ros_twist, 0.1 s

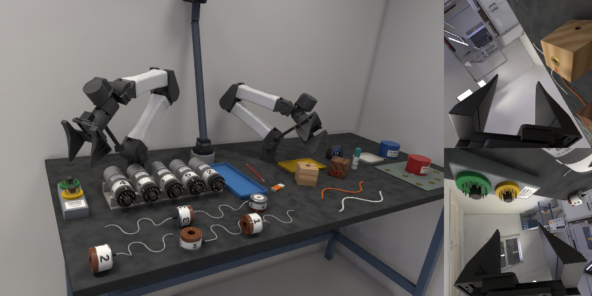R 203 -501 137, 46 -63 -62, 80 60 -1, 75. L 293 297 151, 94 -22 -26, -3 70 -71, 75. Camera 1195 -638 541, -81 49 -33, 49 87 10

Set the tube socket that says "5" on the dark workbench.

right_twist: {linear: {x: 0.144, y: -0.002, z: -0.001}, angular: {x: 0.03, y: 0.06, z: 0.63}}
right_gripper: {position: 0.075}
left_twist: {linear: {x: 0.053, y: -0.077, z: 0.024}, angular: {x: -0.20, y: -0.02, z: -0.25}}
left_gripper: {position: 0.075}
